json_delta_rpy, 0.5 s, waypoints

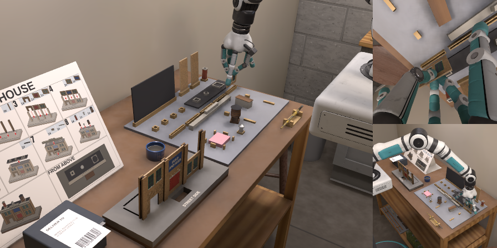R 611 -367 90, 9 1 -100, 100 3 9, 1, tips 0 -7 146, 96 -31 143, 6 7 147, -6 7 147, -99 -33 140. Base. Camera -16 952 690, 45 -74 -49, -84 -54 4

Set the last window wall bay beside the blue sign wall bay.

{"arm": {"position": {"x": -25.3, "y": 76.7, "z": 35.9}, "grip": 0.00, "thumb": {"thumb_x": 0.0, "thumb_y": 10.9, "thumb_z": -7.0}, "index": {"index_x": 3.6, "index_y": -1.2, "index_z": -2.5}, "middle": {"middle_x": -8.8, "middle_y": -11.2, "middle_z": -8.7}, "ring": {"ring_x": 8.9, "ring_y": -11.3, "ring_z": -8.8}, "little": {"little_x": -0.9, "little_y": -0.5, "little_z": -1.0}}, "base": {"forward": -0.1, "left": 0.0, "turn_left": 0.0}}
